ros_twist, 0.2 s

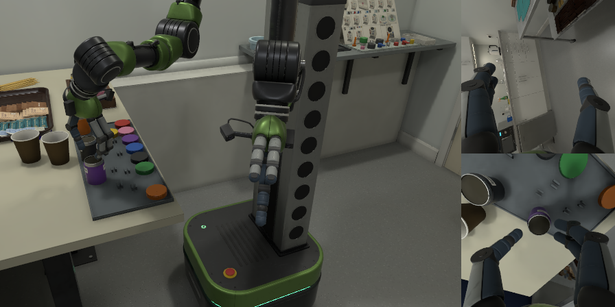R 538 144 848, 0 0 -100, -60 80 0, 50, tips 0 -34 146, 12 33 146, -12 33 146. L 323 600 952, 48 75 -46, -25 -38 -89, 126, tips 0 75 145, 12 -74 147, -12 -74 147. Base. Camera 573 1020 1306, -36 -79 -50, -91 41 3

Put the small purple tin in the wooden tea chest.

right_twist: {linear: {x: 0.000, y: 0.005, z: -0.033}, angular: {x: 0.00, y: 0.00, z: 0.00}}
right_gripper: {position: 0.050}
right_thumb: {thumb_x: 0.000, thumb_y: 0.000, thumb_z: 0.000}
right_index: {index_x: 0.000, index_y: 0.000, index_z: 0.000}
right_middle: {middle_x: 0.000, middle_y: 0.000, middle_z: 0.000}
left_twist: {linear: {x: 0.000, y: 0.000, z: 0.000}, angular: {x: 0.00, y: 0.00, z: 0.00}}
left_gripper: {position: 0.126}
left_thumb: {thumb_x: 0.000, thumb_y: 0.000, thumb_z: 0.000}
left_index: {index_x: 0.000, index_y: 0.000, index_z: 0.000}
left_middle: {middle_x: 0.000, middle_y: 0.000, middle_z: 0.000}
cmd_vel: {linear: {x: 0.000, y: 0.000}, angular: {z: 0.00}}
